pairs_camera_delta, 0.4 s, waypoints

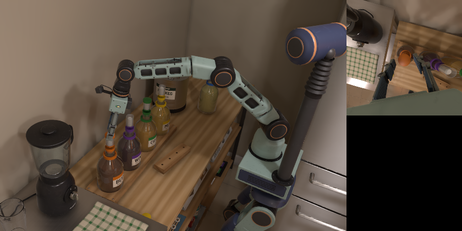R -255 61 1458, -30 80 52, -8 -57 82, 60. Base. Camera 1219, 9 -82 -56

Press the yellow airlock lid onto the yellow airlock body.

position x=+50 y=+16 z=+2 rotation rx=+0.9 ry=-1.3 rz=-2.9
